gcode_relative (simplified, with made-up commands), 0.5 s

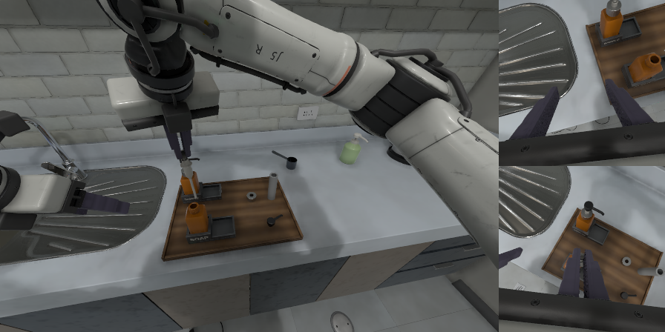R 484 60 1176, 47 14 -87, 29 -96 1, 7. L 451 247 1074, 52 -10 -85, -19 -98 0, 80. Base. Camera 155 -18 1365, 78 -17 -60, -21 -98 0

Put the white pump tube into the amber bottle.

T1 G91 G1 X-3.0 Y8.5 Z-16.5 A0.2 B-0.1 C0.3 S4.0
